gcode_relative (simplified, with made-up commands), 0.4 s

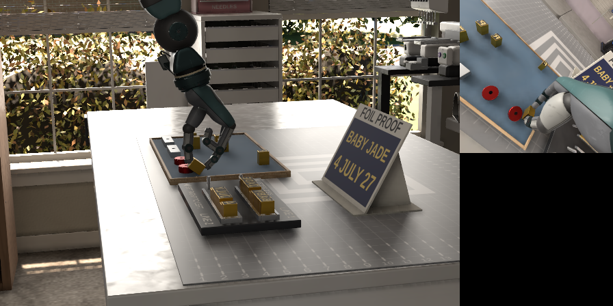R 75 -556 38, 0 33 -94, 0 -94 -33, 11, tips 15 28 124, 15 64 126, 6 45 64. Base. Camera -1258 -361 348, 96 -18 -22, -19 -98 -2

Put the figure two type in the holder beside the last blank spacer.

G91 G1 X-0.3 Y-6.1 Z-1.6 A13.7 B-0.2 C-0.1 S0.0
